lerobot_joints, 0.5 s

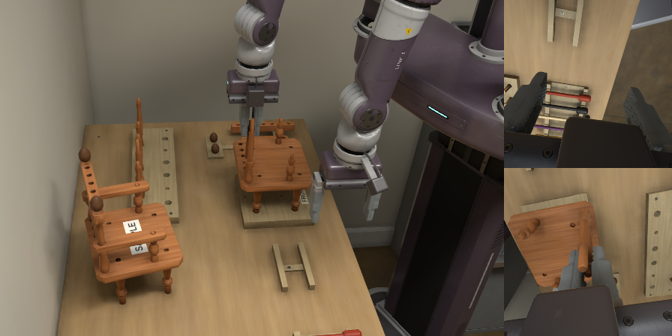R joints -2 28 22 112 0 18 -64, 397 -176 241, 0 0 -100, 91 -41 0, 13. L joints -19 28 31 110 1 11 -96, 362 83 204, 0 0 -100, -91 42 -1, 90. Torso joints 870. Base. Camera 970 667 925, -45 -65 -61, -84 53 6
{"right_j1.pos": -2.3, "right_j2.pos": 27.8, "right_j3.pos": 21.6, "right_j4.pos": 112.2, "right_j5.pos": 0.1, "right_j6.pos": 18.4, "right_j7.pos": -63.7, "right_grip.pos": 14, "left_j1.pos": -19.3, "left_j2.pos": 28.1, "left_j3.pos": 30.6, "left_j4.pos": 109.8, "left_j5.pos": 0.5, "left_j6.pos": 11.1, "left_j7.pos": -95.9, "left_grip.pos": 96, "t1.pos": 870.0, "forward.pos": 0.0, "left.pos": 0.0, "turn_left.pos": 0.0}

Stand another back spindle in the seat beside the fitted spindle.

{"right_j1.pos": -2.2, "right_j2.pos": 25.5, "right_j3.pos": 20.5, "right_j4.pos": 113.1, "right_j5.pos": 0.1, "right_j6.pos": 20.9, "right_j7.pos": -63.8, "right_grip.pos": 29, "left_j1.pos": -19.3, "left_j2.pos": 28.1, "left_j3.pos": 30.7, "left_j4.pos": 109.9, "left_j5.pos": 0.5, "left_j6.pos": 11.0, "left_j7.pos": -95.9, "left_grip.pos": 96, "t1.pos": 870.1, "forward.pos": 0.0, "left.pos": 0.0, "turn_left.pos": 0.0}
